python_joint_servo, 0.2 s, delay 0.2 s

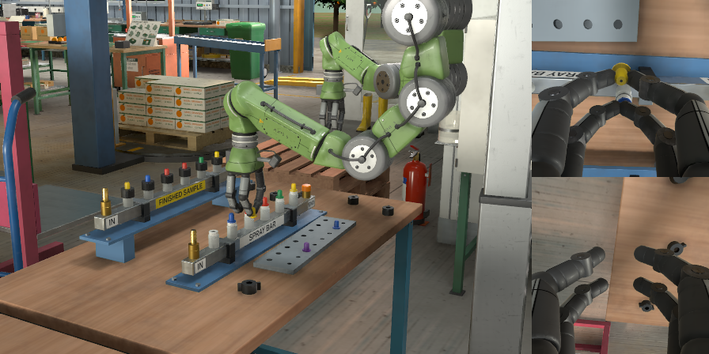R joints 40 -3 73 40 125 142 -5, 433 -496 204, 0 0 -100, 0 100 0, 28, tips 18 -22 147, 18 21 147, -18 21 147, -18 -21 147. L joints -4 -11 42 84 116 153 21, 458 172 132, 0 0 -100, 15 99 0, 7, tips 18 12 146, 18 -11 146, -18 -5 147, -18 5 146. Torso joints 793. Base. Camera -148 1669 633, 34 -91 -26, -94 -35 0
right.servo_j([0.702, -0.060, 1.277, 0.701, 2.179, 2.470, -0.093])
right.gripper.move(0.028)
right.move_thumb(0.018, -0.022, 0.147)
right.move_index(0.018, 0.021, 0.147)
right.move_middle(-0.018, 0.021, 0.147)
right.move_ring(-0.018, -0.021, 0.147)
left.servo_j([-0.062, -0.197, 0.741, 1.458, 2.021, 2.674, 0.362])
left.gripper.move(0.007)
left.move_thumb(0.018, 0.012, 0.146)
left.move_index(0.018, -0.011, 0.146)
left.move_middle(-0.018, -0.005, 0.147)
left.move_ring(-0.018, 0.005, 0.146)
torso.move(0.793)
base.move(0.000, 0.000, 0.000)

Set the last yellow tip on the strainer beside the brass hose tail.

right.servo_j([0.704, -0.065, 1.282, 0.703, 2.179, 2.472, -0.097])
left.servo_j([0.091, 0.052, 0.619, 1.280, 2.123, 2.541, 0.299])
left.gripper.move(0.000)
left.move_thumb(0.018, 0.002, 0.141)
left.move_index(0.018, 0.003, 0.139)
left.move_middle(-0.018, 0.012, 0.138)
left.move_ring(-0.018, -0.010, 0.138)
